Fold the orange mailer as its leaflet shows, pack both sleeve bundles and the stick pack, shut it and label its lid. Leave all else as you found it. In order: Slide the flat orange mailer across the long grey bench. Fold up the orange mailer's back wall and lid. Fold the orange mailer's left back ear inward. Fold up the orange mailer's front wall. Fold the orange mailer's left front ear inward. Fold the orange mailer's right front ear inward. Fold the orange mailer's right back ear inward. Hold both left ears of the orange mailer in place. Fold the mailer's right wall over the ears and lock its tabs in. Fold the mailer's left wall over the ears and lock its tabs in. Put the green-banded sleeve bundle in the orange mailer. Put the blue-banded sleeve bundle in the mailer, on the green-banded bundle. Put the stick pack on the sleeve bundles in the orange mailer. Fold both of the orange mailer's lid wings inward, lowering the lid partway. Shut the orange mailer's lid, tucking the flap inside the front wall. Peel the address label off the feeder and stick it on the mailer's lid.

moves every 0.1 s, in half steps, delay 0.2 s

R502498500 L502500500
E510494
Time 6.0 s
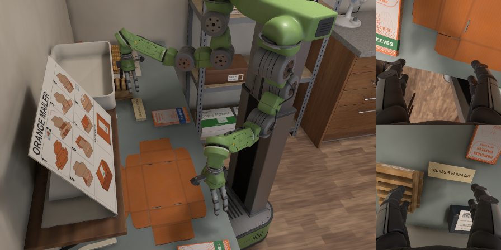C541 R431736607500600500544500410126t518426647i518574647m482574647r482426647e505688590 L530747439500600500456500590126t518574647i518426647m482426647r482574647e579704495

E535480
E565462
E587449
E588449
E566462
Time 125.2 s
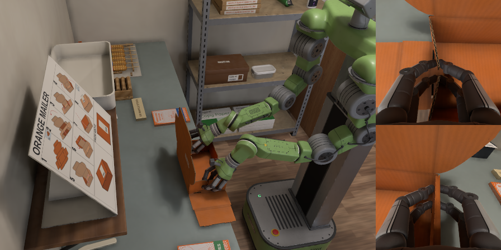C541 R504761519414549488477482596005t519486645i518507643m482502640r482481644e621726569 L529766466442581487477499597000t519504646i518491646m482493646r482506646e640724481

R513582489495502509500t500513494
R513582489493502509500
R491506502501500498500 L492506500501500498500m500522488r500477487 B500500500
R492506498i500492496m500498499e503502503 Le500504500
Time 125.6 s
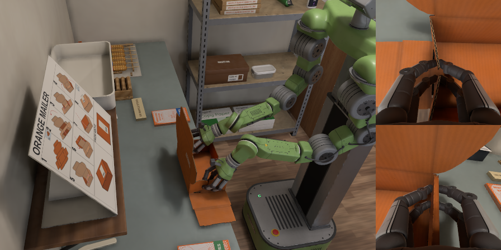C541 R504761520412548491479479595005t519483645i518504642m482499639r482477644e621726569 L529766466442580488477498597000t519504646i518491646m482494646r482507646e640724481

hold
Ri500488494m500493496r500517494 L503502503
Rt499511495i500485492m500492495
L506502500499500502500
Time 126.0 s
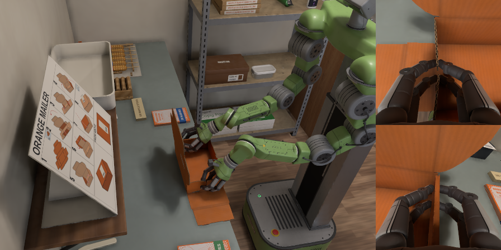C541 R503762521417554489475482595005t519486645i518507642m482501640r482480645e621725569 L527767466443581488478499597000t519504646i518491646m482493646r482507646e640725481

Rm500491495r500516494
Ri500486493 L500510500
Rt500510496i500487494m500492496r500514495 L502518501
Rt500505498i500494497m500496498r500507498 L502520501t500486492i500524487r500477488
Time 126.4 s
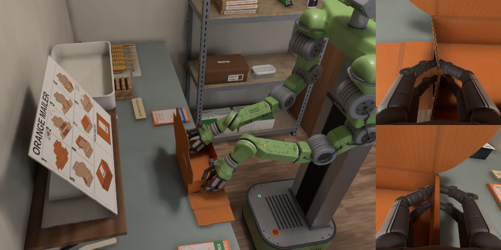C541 R504761520414550489476481595005t518486645i518506642m482501639r482480645e622726570 L528766466442580487477499597000t519504646i518491645m482493646r482507646e640725481

R499502502t500500499i500499500m500500501r500501500 L502520501
Rt500499500i500501500m500501500r500499500
Rt500499500i500502500m500502500r500499500 Li500523488m500521489r500478489
R500502500t500498500i500502500m500502500r500499500
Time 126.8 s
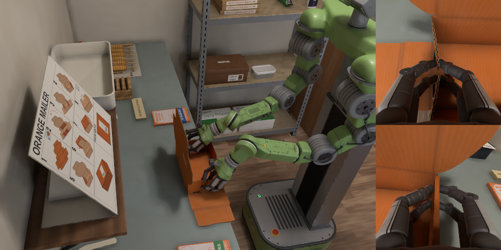C541 R504761520414551489476481595007t518484645i518507643m482502640r482478646e621726569 L528767466442580487477499597000t519504646i518491645m482493646r482507646e640725481

Rt500497500i500503500m500503500r500498500
Rm500503500r500498499
Rm500502500
hold
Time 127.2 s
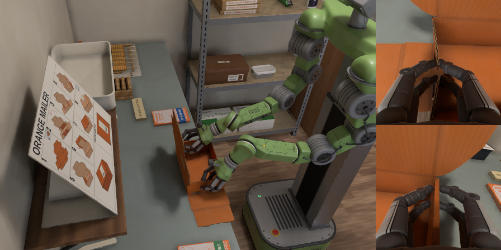C541 R503760520414549489477480595013t518482645i518510643m482504640r482475646e621726569 L528767466442581488477499597000t519504646i518491646m482493645r482507645e640725481

hold
Rr500502500
R502510499495504503500r500503500
R506520493485508500500
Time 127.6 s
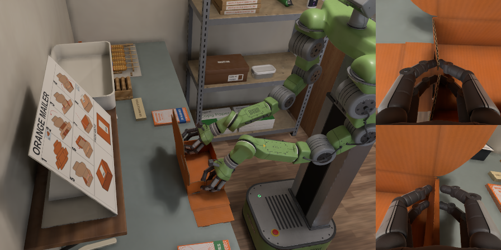C541 R503760520414549489477480595015t518481645i518511643m482506640r482473645e621726569 L528767466442581488477499597000t519504646i518491646m482493645r482507645e640725481

R507524491484510500500t500502501i500503504m500507506r500497501
hold
R505522497t500503501i500501503m500510505
Rt500504501i500497501 Lt499487493
